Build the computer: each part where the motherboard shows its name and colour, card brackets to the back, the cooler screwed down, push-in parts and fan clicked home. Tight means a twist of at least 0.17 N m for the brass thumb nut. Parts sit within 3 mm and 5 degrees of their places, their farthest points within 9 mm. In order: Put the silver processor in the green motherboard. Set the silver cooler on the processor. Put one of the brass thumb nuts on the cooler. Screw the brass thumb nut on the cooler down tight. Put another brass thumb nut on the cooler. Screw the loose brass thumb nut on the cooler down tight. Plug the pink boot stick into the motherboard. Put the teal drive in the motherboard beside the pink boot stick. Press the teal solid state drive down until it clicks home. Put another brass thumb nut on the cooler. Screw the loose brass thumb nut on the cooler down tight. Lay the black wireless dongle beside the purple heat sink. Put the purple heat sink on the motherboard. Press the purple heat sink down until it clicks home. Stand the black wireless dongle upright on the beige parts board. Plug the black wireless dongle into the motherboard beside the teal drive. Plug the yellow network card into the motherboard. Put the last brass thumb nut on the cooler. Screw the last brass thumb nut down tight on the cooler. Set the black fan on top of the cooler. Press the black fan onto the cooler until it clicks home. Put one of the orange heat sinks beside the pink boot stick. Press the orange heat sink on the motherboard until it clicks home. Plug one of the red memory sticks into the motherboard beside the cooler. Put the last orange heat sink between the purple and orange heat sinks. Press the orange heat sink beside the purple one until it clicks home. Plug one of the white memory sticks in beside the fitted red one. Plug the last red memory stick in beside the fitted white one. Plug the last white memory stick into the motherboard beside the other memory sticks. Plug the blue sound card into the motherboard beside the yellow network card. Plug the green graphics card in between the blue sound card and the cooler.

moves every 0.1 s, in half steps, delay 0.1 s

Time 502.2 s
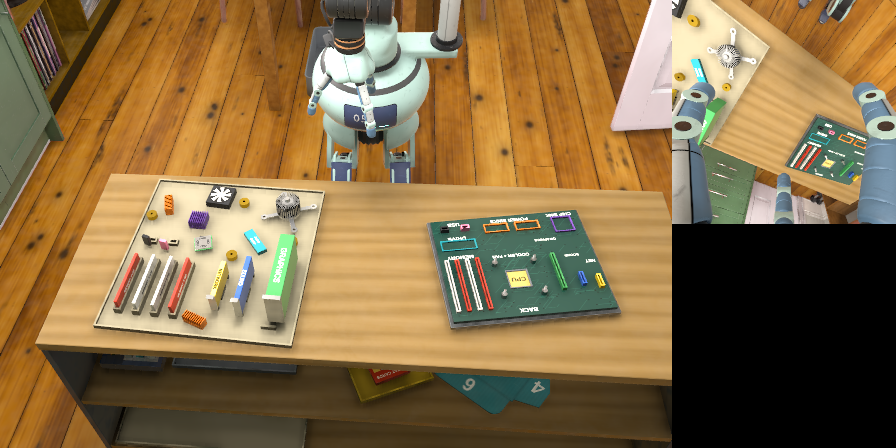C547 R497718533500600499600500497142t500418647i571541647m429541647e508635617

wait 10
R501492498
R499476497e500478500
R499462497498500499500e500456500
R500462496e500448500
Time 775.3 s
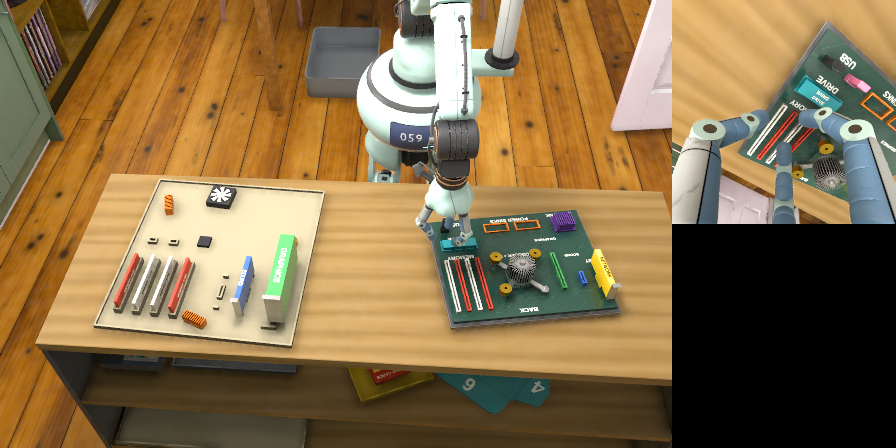C547 R541764487500600498599500516037t500474647i523513647m477513647e543647556

R395504521502498501500
R393506520501496503500
R395506521
R395504521499498502500
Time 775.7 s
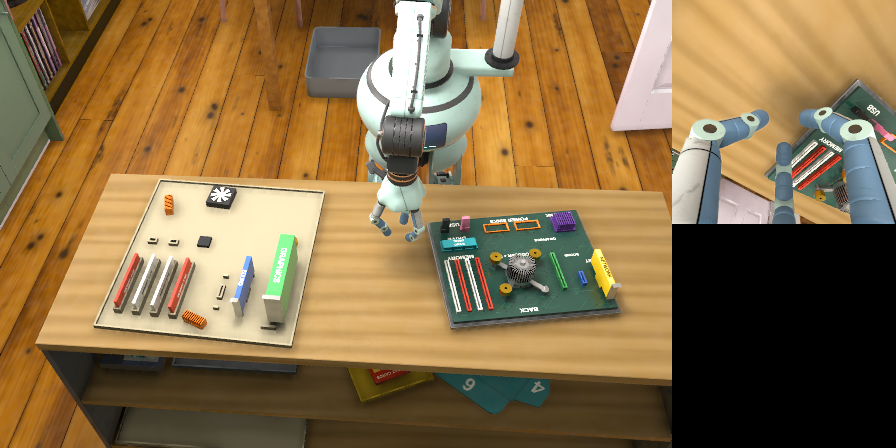C547 R518765492500600499598500518037t500474647i523513647m477513647e532646558

R395504521500498500500
R395506521502496501500
R395506521
R392506522499498502500
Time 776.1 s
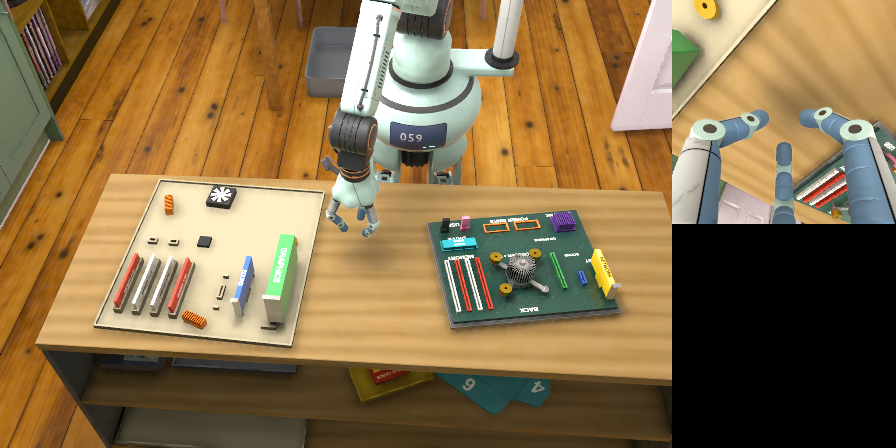C547 R495767497500600499598500520037t500474647i523513647m477513647e522648559

R393504520499498502500
R398506520499496502500
R407514517
R421526516
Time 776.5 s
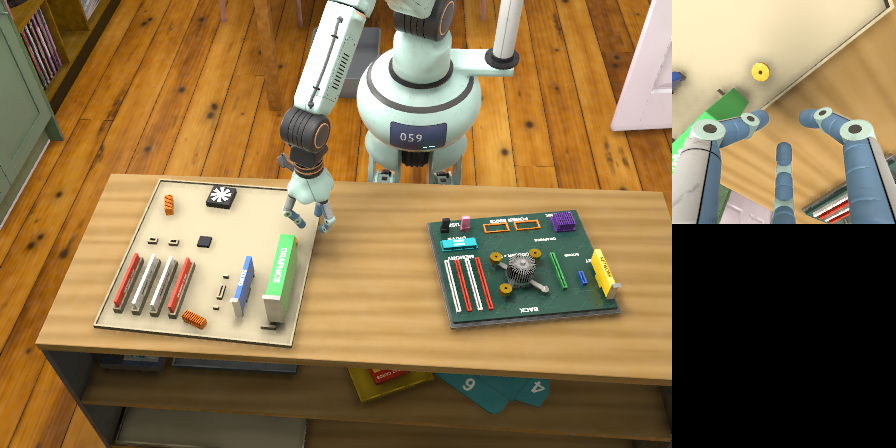C547 R473768502500600499597501522037t500474647i523513647m477513647e511651560

R446540511501498503500
R467548506
R486542503
R495528502
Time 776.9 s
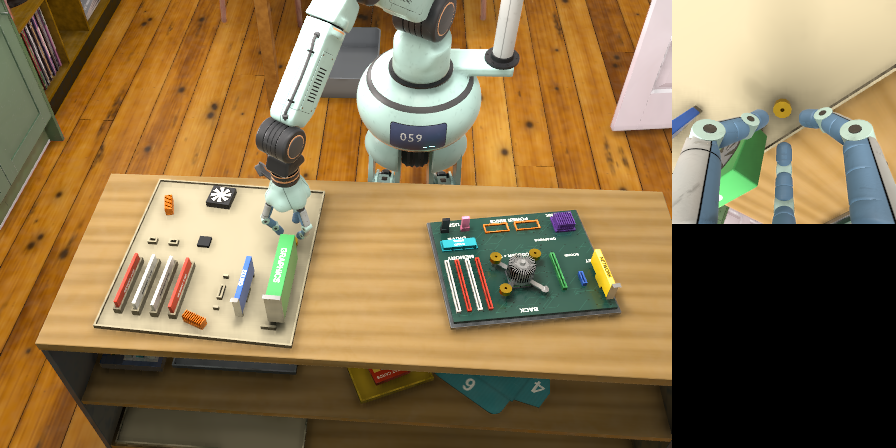C547 R462776504499600499597501523037t500474647i523513647m477513647e503657558

R499514502
R500504500
hold
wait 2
R500506500
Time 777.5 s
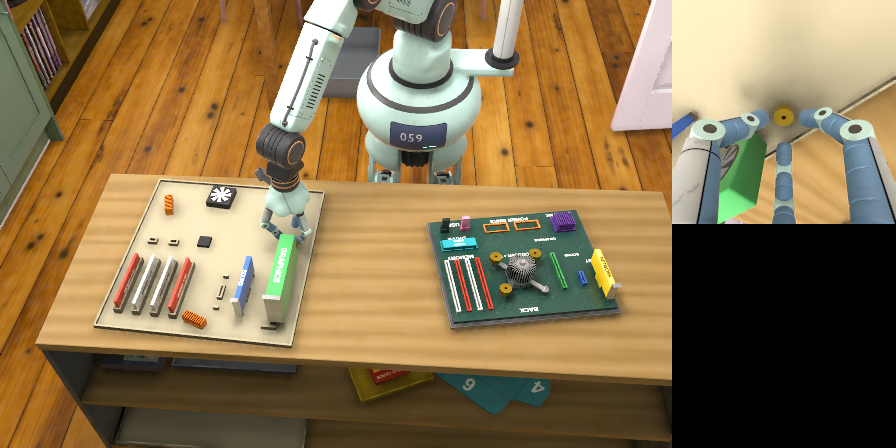C547 R462779504499600499597501523037t500474647i523513647m477513647e501660557

R500514500501500498500
R500524500
R500530500
R500526500
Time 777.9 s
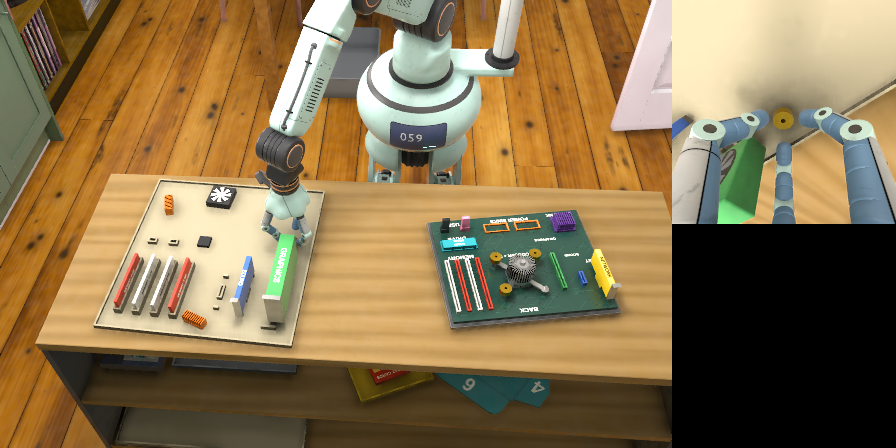C547 R462782504499600500597501523037t500474647i523513647m477513647e501661556

R500518500
R500508500
hold
R500500500
